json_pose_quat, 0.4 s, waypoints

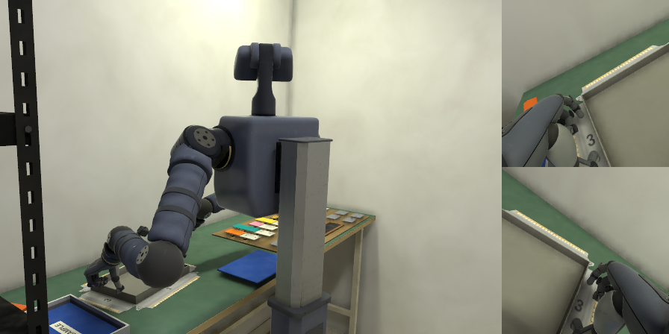R 422 78 30, -6 15 -99, 94 34 0, 40, tips 16 9 115, 15 84 117, 6 43 75, -10 40 66, -22 39 60. L 325 353 32, 6 -16 -99, -95 -32 -1, 39, tips 16 -9 116, 15 -84 116, 6 -43 75, -10 -40 67, -22 -39 60. Base. Camera -765 835 583, 71 -69 -15, -69 -72 3
{"right": {"position": [0.422, 0.078, 0.030], "rotation": [0.066, -0.573, -0.816, -0.047], "gripper": 0.040, "thumb": [0.016, 0.009, 0.115], "index": [0.015, 0.084, 0.117], "middle": [0.006, 0.043, 0.075], "ring": [-0.010, 0.040, 0.066], "little": [-0.022, 0.039, 0.060]}, "left": {"position": [0.325, 0.353, 0.032], "rotation": [0.047, 0.809, -0.582, 0.071], "gripper": 0.039, "thumb": [0.016, -0.009, 0.116], "index": [0.015, -0.084, 0.116], "middle": [0.006, -0.043, 0.075], "ring": [-0.010, -0.040, 0.067], "little": [-0.022, -0.039, 0.060]}, "base": [0.000, 0.000, 0.000]}

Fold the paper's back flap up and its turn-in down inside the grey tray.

{"right": {"position": [0.416, 0.086, 0.068], "rotation": [0.062, -0.530, -0.844, -0.046], "gripper": 0.050, "thumb": [0.013, 0.002, 0.124], "index": [0.015, 0.092, 0.126], "ring": [-0.010, 0.040, 0.067], "little": [-0.021, 0.039, 0.060]}, "left": {"position": [0.339, 0.348, 0.070], "rotation": [0.046, 0.781, -0.620, 0.061], "thumb": [0.015, -0.009, 0.116], "index": [0.016, -0.084, 0.117], "little": [-0.021, -0.039, 0.060]}}
